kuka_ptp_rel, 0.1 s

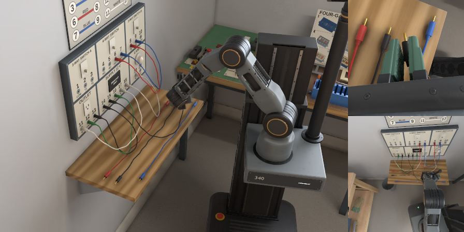R joints 104 34 112 -74 53 -61, -191 -401 68, -78 4 -62, -14 96 24, 11. Torso joints 466. Base. Camera 1388 -237 1213, -78 -10 -62, -15 99 3

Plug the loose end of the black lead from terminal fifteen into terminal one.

PTP_REL {A1 -2.46, A2 -3.06, A3 2.66, A4 0.69, A5 -0.44, A6 -1.97}
GRIP(0.0)
